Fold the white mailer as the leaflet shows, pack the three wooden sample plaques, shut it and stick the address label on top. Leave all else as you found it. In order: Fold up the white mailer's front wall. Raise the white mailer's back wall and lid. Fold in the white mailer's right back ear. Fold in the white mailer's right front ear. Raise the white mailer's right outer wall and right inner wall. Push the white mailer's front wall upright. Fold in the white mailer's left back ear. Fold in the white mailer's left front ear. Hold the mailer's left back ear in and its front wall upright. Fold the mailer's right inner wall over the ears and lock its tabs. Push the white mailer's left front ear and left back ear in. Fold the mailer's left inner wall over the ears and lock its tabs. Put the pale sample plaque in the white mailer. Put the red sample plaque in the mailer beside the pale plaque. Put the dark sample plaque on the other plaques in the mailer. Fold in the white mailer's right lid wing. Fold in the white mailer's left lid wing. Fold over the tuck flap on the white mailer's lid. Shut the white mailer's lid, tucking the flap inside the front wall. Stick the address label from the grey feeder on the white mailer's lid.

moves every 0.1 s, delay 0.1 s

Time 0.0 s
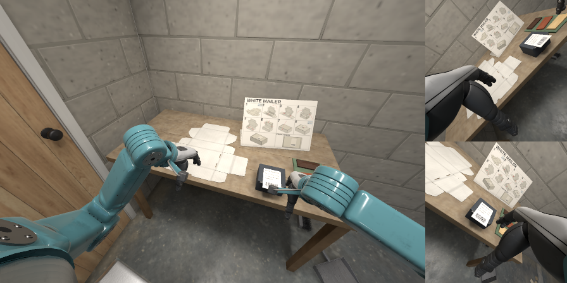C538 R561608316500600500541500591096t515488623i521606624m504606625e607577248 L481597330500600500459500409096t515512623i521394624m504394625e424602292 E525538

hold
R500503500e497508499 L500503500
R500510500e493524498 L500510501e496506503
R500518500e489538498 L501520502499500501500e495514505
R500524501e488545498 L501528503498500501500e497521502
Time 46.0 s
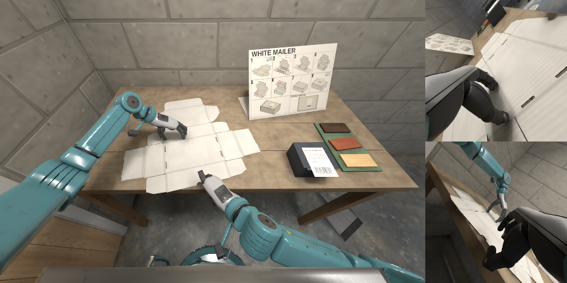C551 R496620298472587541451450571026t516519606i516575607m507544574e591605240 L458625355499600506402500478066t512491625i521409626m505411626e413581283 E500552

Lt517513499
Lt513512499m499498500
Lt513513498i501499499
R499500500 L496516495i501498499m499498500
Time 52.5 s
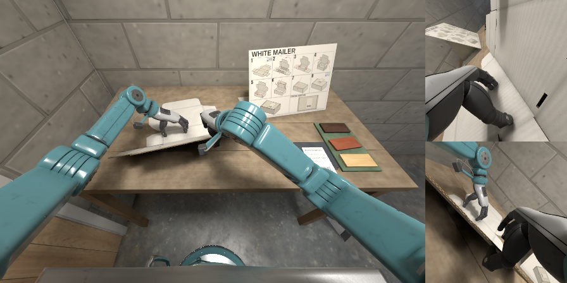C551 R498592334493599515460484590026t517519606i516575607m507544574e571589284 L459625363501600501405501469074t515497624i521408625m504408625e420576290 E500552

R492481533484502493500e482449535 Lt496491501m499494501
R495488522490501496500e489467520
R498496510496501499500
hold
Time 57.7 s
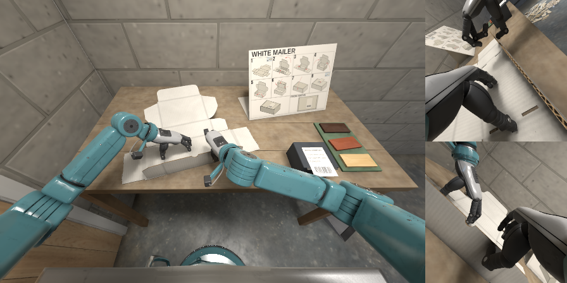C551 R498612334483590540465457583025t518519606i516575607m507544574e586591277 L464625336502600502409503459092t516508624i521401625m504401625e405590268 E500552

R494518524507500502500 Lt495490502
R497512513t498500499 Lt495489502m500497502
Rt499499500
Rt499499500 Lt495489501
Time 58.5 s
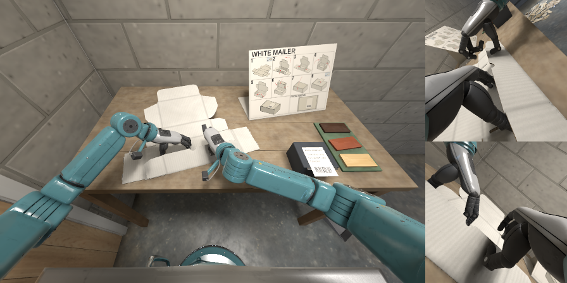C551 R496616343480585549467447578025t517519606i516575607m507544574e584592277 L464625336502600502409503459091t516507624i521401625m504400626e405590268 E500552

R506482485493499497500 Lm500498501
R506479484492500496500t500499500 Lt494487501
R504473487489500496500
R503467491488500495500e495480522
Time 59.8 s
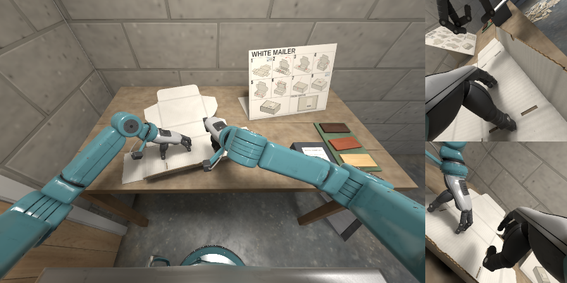C551 R499599333486594532463466586026t516519606i516575607m507544574e584584285 L464625336501600502409502459091t515506625i521401625m504400625e405590268 E500552

Lm501500502
hold
Lt494485501
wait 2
R501502502500501500500 L500518499 B501499502
R502502501 L502518499498502501500 B501498505
R504502500499502500500 L504518500498503501500m500501502 B502497508
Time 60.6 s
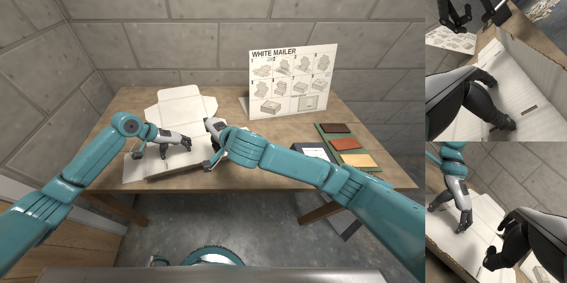C551 R499599333486594532464465586026t516519606i516575607m507544574e584585284 L464625336501600502409502459091t515506624i521401625m504400625e405590269 E500552

R505501499499502500500 L505518499498504501500 B502496510
R506501499500503500500 L506518499498504501500 B503495513
R507501499500503500500 L507518499498505501500m500501502 B504494515
R507502498500504500500 L508518499498505501500 B504494517
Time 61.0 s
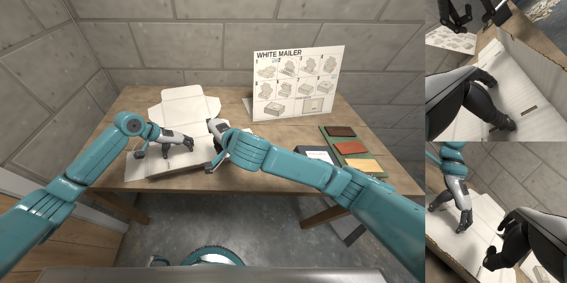C551 R502599332488594532467465588026t516519606i516575607m507544574e585585283 L467625336501600502407502463091t515506624i521401625m504400625e407590270 E500552

R508502498499504500500 L509519499498505502500 B504493518
R509501496500504500500 L509519499498506502500 B505493520
R510501496500504499500 L510519499497506502500m500502502 B506492521
R510502496499505499500 L510519499497506501500 B506492522
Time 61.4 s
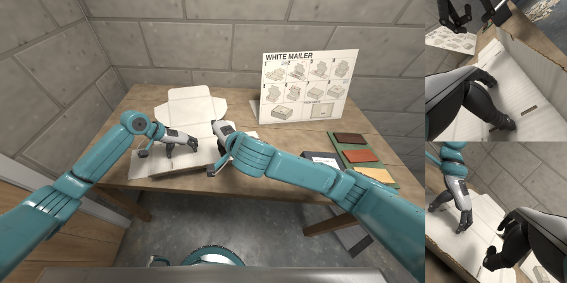C551 R505599330489594533472465589026t516519606i516575607m507544574e587586281 L471625336501600502405502467090t514506624i521401625m504400625e409590272 E500552

R510501496499505500500 L510519498498506502500 B505491523
R510501495500505500500 L510519498498506502500t495485502 B505491523
R509501495500505500500 L510519498498506502500 B505492523
R509502496500504500500 L510519497498506502500t496486502 B506492522
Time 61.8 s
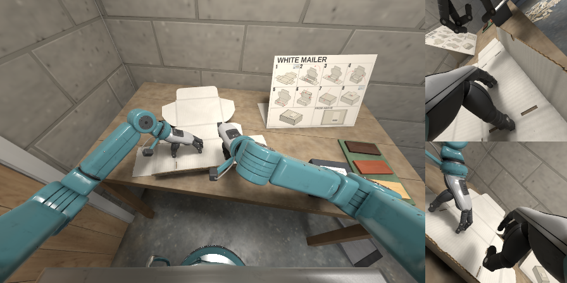C551 R510599326492594534479465591026t516519606i516575607m507544574e588588280 L476625336502600502403502475089t514505625i521401625m504400625e412590275 E500552

R509502496499504500500 L509519497498506502500 B506492522
R509501496499504500500 L509519498498505502500t497487501m500503501 B505492521
R508501495500504500500e502500499 L508519498498505502500 B504493519
R506501496500504500500 L506519497498505502500t497488501 B504494517
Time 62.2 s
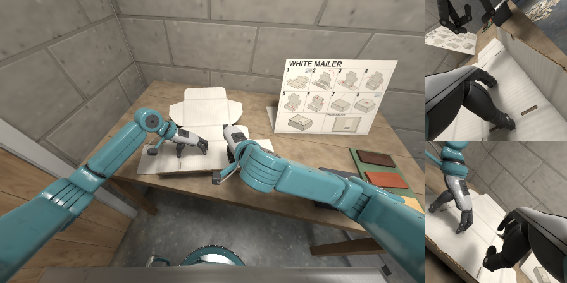C551 R514599324494594534484466593026t516519606i516575607m507544574e589589277 L480625335501600502402502480089t514505625i521401625m505399625e415590276 E500552

R506501497500503500500 L506519497498504501500m499504502 B504494516
R505502497499503499500 L505519498498504501500 B503495514
R504502498 L503519498t497489501 B503496511
R502501499500502500500 L501519498498503501500m500505502 B502497508
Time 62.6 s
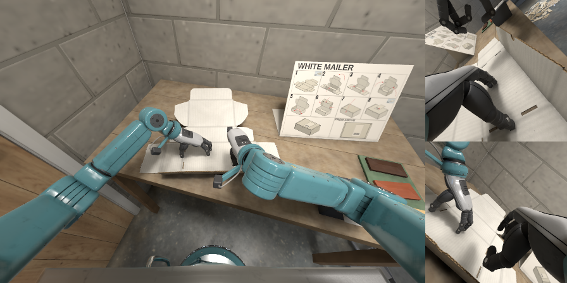C551 R516599322496594534488466593026t516519606i516575607m507544574e590589277 L484625334501600502401502485089t514505624i521401625m504399625e417590278 E500552

R502501500 L500519499t498489502 B501497506
L499519499
hold
Lt498489501
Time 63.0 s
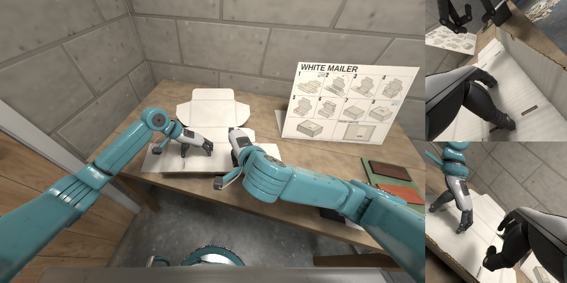C551 R517599321496594534489465593026t516519606i516575607m507544574e590589277 L485625334502600502401502487090t514505625i521401625m504400625e418589278 E500552

L497519498498501502500t498489501
hold
Lt498490501
hold
Lt499490502m500505502
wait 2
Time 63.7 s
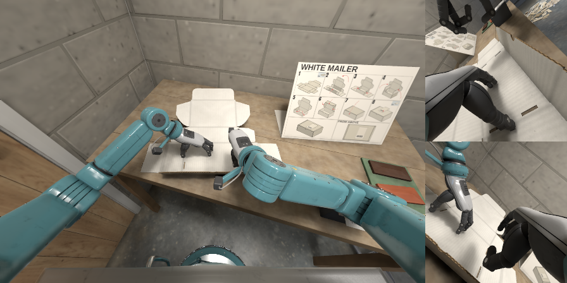C551 R517599321496594534489465593026t516519606i516575607m507544574e590589277 L485625334502600502401502487090t514506624i521401625m504400625e418589278 E500552

hold
R515497517497500500500 L500501502500500500500
R530494533494499499500
R538491541492499499500 Lt500493501
R537491539492499499500 Lt500497500m500498499
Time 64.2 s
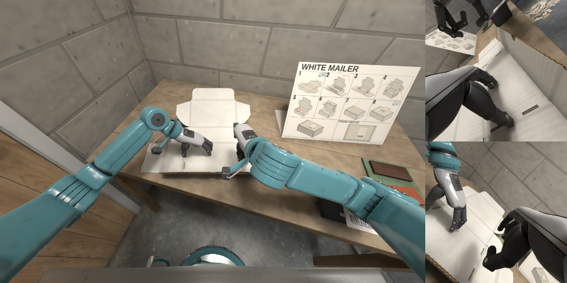C551 R523598327497595530488469595026t516519606i516575607m507544574e595585276 L485624334502600502401502487083t514500626i521401625m504404627e418589277 E500552

R535494539493498499500e523476503 Lt501500499
R532498541494498499500e517479504 Lt501501499m500497498
R528502543494498500500e508484506 Lt501502499m500498499
R523507544494498500500e500488508 L500499499t502503500
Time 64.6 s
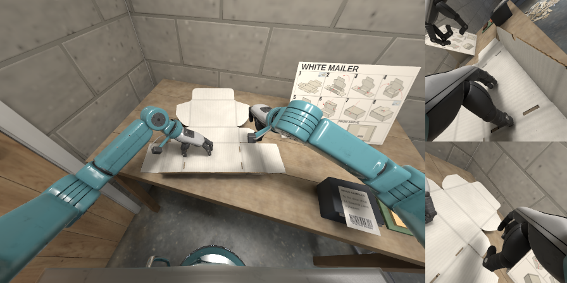C551 R539595346498598519485481597026t516519606i516575607m507544574e605574279 L485624334501600502401502487083t514500625i521401625m504402625e418589277 E500552

R518512546495497499500 L499482499t502504500
R514516547496496499500 L498464500500499500500t501504500
R512519548497496499500 L492462501500495500500t500504500i500499500m500499500
R510521549497497499500 L486471500499491500500t500504500i500498500m500498500
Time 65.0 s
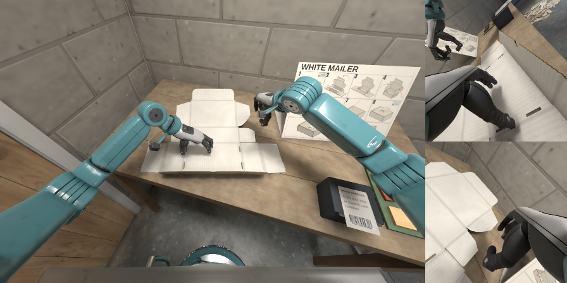C551 R546599362498599511481489598026t516519606i516575607m507544574e602572283 L484617334501600502401502486088t515504625i521401625m504401625e417587279 E500552

R509522549496497499500 L478482500499486500500
R509520545496496499500 L473490499499483500500i500498500m500498500
R506513528 L470494499499481500500t500501500
R501506511 L471495499499481500500t500502499i500499500m500498500
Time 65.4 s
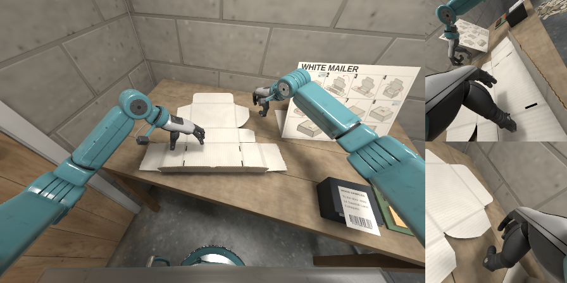C551 R550608384498600504476496597026t516519606i516575607m507544574e588567294 L474608333501600501406501465094t515508624i522398625m504399625e408586275 E500552

R499502501 L471495499499481500500
L471494499499481500500t500501500i500499500m500498500
L470495499499481500500
L471496499500481501500t500501500i500498500m500498500
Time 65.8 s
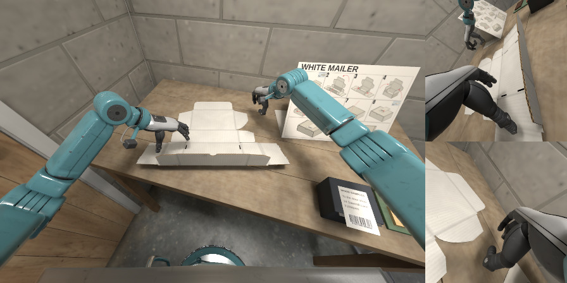C551 R550609385498600505475495597026t516519606i516575607m507544574e588567294 L464606333501600500418501443096t515510624i522397625m504397625e401586270 E500552

L472498499500481501500t500502500
L474502499499482500500
L476507500499482500500t500502499i500498499m500498500
L478511500500481501500t500501500i500498499m500499500
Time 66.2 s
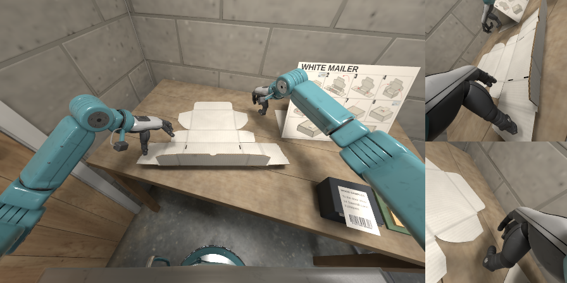C551 R550609385498600505475495597026t516519606i516575607m507544574e588567294 L452605332501600500437500423096t515510623i522397625m504395625e395585263 E500552

L480515500500482501500t500502500i500496499m500498500
L483517500500485500500
L488519500500490500500
L493520500500494500500
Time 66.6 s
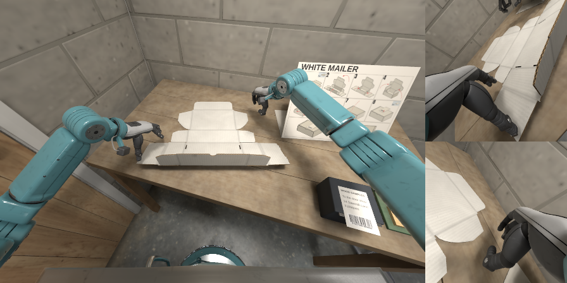C551 R550609385498600505475495597026t516519606i516575607m507544574e588567294 L443610332500600500458500409096t515513623i522396625m504393625e393587256 E500552

L498520500
L500521500
L500521500
L500521500
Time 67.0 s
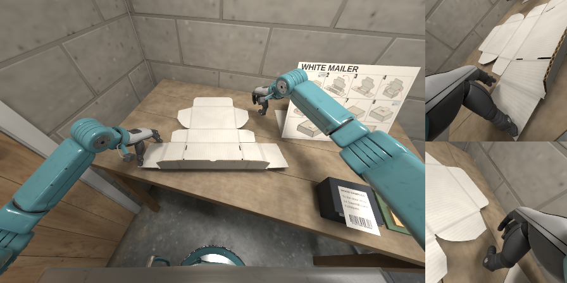C551 R550609385498600505475495597026t516519606i516575607m507544574e588567294 L441619332500600500463500407096t515513623i522395624m504393625e393589252 E500552

L501521500
L500520500
L500515498m500499500
hold
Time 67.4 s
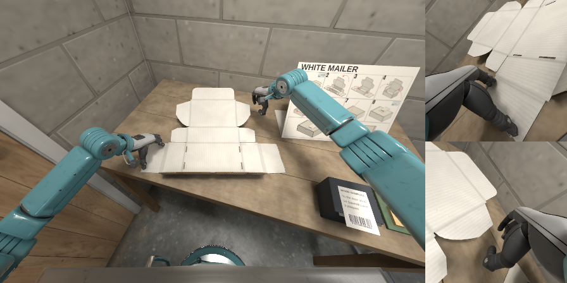C551 R550609385498600505475495597026t516519606i516575607m507544574e588567295 L441626334501600503463503407096t515513623i522395624m504394624e394592250 E500552

Lm501498500
L499513498
Lm501497501
Lm501497501
Lm501496501
R500500501
Lm500495501
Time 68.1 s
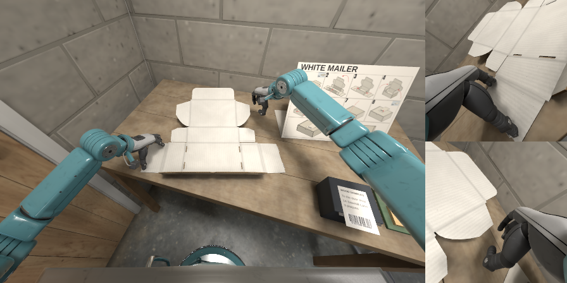C551 R550609385498600505475495597026t516519606i516575607m507544574e588567294 L441626334501600503463503407096t515514622i522395624m504394624e394592250 E500552

Lm500495502
Lt500498501
hold
Lm500494500
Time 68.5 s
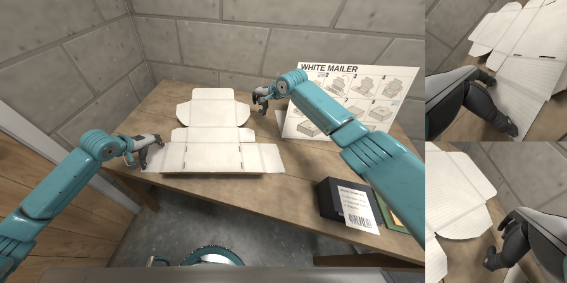C551 R550609385498600505475495597026t516519606i516575607m507544574e588567294 L441625334501600503463504407096t515513623i522395624m504394625e394592250 E500552

R499509504
R499523509
R495530511 Lm500493500
R487524510
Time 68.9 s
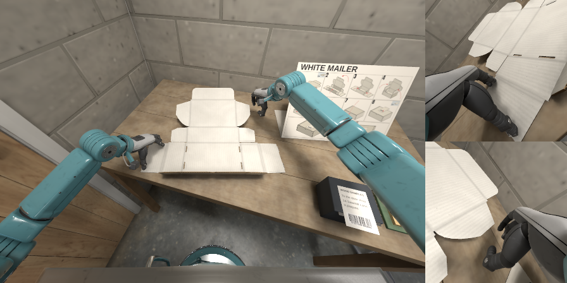C551 R550613387498600505475495597026t516519606i516575607m507544574e586568295 L441625333501600503463504407096t515513623i522395624m504394625e394592250 E500552

R483508504499501499500
R483490496497502499500
R487474488495504498500 Lt500499500m500492500
R492462481492505498500m499500500e511486503
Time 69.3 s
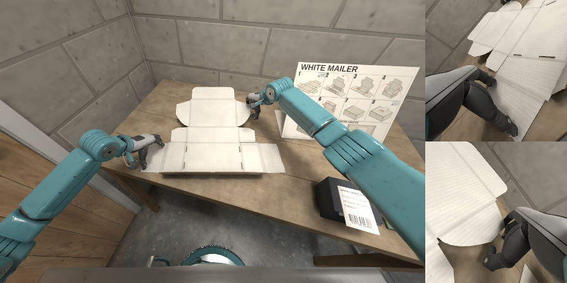C551 R544616387499600503477497597026t516519606i516576607m507544574e580568297 L441625333501600503463504407096t515513623i522395624m504394625e394592249 E500552

R493458474490506498500i500499500e513484503
R494459469489507499500i500498500e512485502 Lm501493499
R495464464489507499500e511488501 Lt501498500
R495468460490507499500
